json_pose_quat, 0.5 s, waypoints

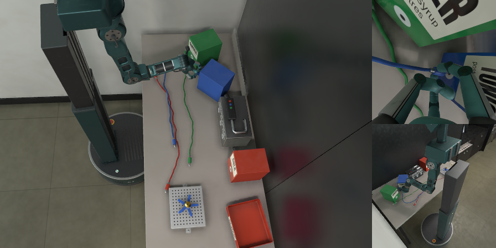R 489 103 914, 59 4 -81, 47 -83 31, 24, tips 0 30 106, 14 8 150, -14 8 150. Base. Camera 134 -848 2377, 14 40 -91, 98 -20 7
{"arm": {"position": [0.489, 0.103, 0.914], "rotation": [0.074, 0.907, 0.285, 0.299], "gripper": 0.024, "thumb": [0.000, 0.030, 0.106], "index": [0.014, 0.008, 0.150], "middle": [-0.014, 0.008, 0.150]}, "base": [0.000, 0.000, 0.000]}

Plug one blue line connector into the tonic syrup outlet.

{"arm": {"position": [0.498, 0.094, 0.913], "rotation": [0.071, 0.910, 0.281, 0.296], "gripper": 0.009, "index": [-0.003, -0.002, 0.139], "middle": [0.002, -0.002, 0.139]}}
